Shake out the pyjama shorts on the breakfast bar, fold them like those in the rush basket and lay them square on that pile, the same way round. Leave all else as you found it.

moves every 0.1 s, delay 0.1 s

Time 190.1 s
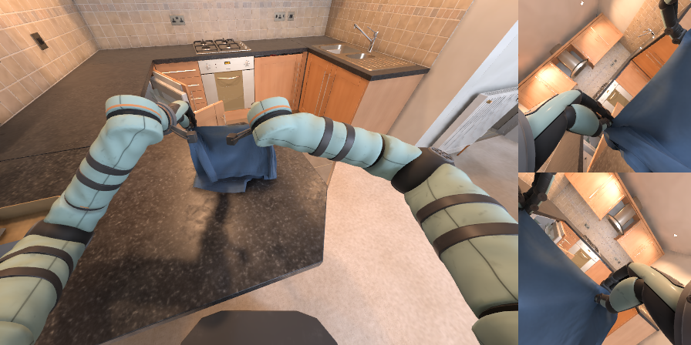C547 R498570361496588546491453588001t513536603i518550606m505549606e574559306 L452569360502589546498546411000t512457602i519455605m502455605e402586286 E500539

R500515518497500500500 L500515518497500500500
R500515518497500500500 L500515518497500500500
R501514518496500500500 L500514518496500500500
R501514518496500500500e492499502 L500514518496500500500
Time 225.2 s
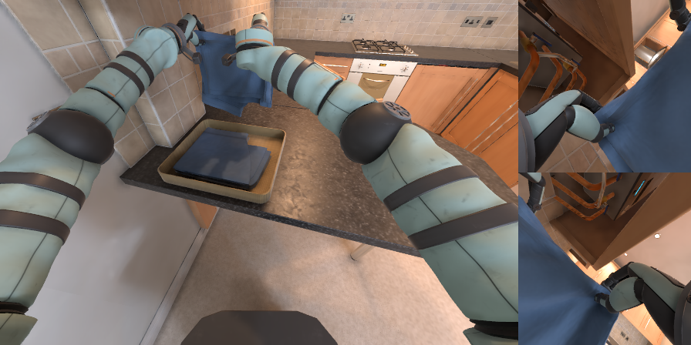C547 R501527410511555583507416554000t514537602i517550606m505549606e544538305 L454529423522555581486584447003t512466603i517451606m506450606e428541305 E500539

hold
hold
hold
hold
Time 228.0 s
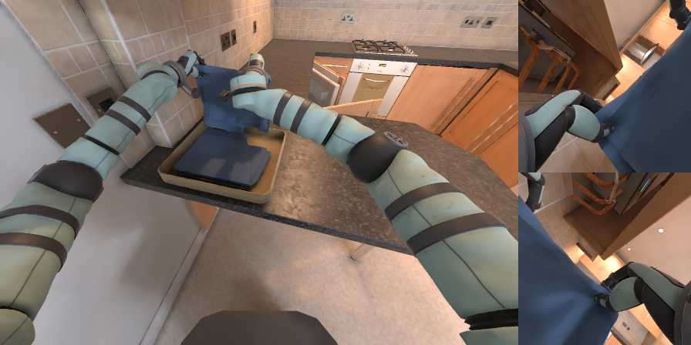C547 R498548397512560579509420559000t514537602i517550606m505549606e553555307 L452550410521560577484580442003t512466603i517451606m506450606e410566298 E500539

R497513481497501500500e503510500 L497513482498500501500e486510491
R497514481497500500500 L497514482497500501500e488512491
R497515482497501501500 L497515482497501501500
R497515482496501501500 L498515483496501501500
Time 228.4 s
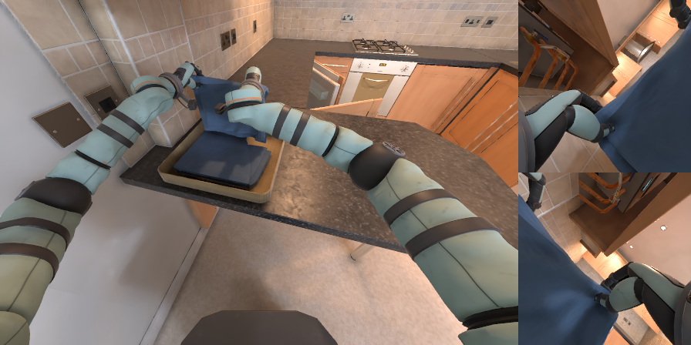C547 R496555389513563577510422562000t514537602i517550606m505549606e555560307 L450556403520563575483578439003t512466603i517451606m506450606e404571293 E500539

R496516481496501501500 L497515483496500501500
R496517481496501501500 L496516482496500501500
R496516481496501501500 L497516482496501501500
R497516482496501501500e498512497 L497515483496501501500
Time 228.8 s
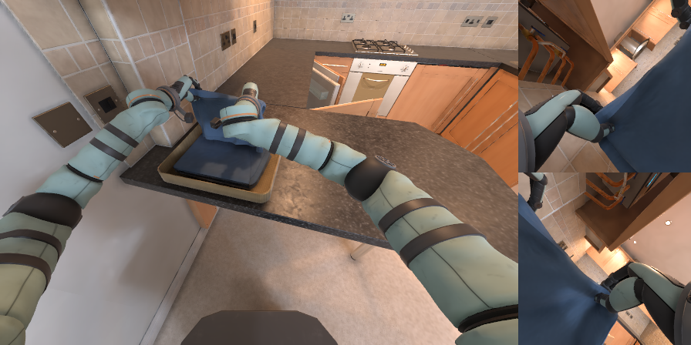C547 R494563381513568573512426567000t514537603i517550606m505549606e554567305 L448564396520568571482574435003t512466603i517452606m506450606e398575288 E500539

R497517482496501500500 L497515483496500501500
R496516481496501500500 L497516483496500502500
R496516482496501501500 L497516483496501502500
R497516482495501501500 L497515483496501501500
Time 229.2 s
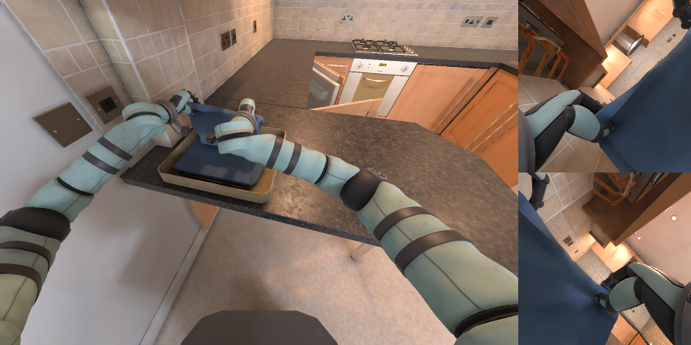C547 R492570374513571569513430570000t514537603i517550606m505549606e553572304 L446571389519571567481570431003t512467603i517452606m506450606e395578284 E500539

R497515482495501501500 L497514483495500501500
R497515483495501501500 L497514484494500502500
R497515484494500501500e496510495 L497514485494500502500
R497514485494500501500 L497513485495500502500
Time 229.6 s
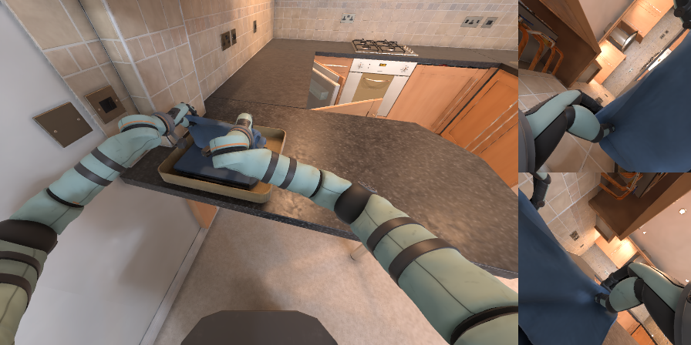C547 R490579366512577562515436576000t514536603i517550606m505549606e551581301 L444580382517577561479563426003t512467603i517452605m506450606e390579279 E500539

R497514485495501501500 L497512485495500502500
R498513485495501501500 L497512486495500501500
R498512485495501501500 L498511487495500501500
R498511486495501501500 L498510487496500502500
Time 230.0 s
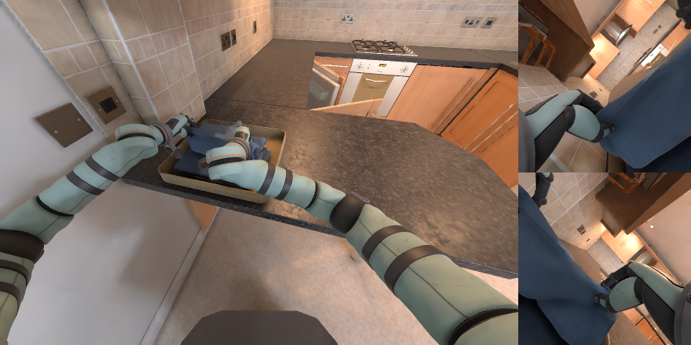C547 R489586360512582556516443581000t514536603i517550606m505549606e549587298 L443586376516582555478557421003t512467603i517452605m506450606e387580275 E500539

R498510487496501501500 L497510487496500502500
R498510487496500501500 L498509487496500501500
R498509487496500501500e498506496 L498508488495500501500
R498508487496500501500 L498507488496501501500
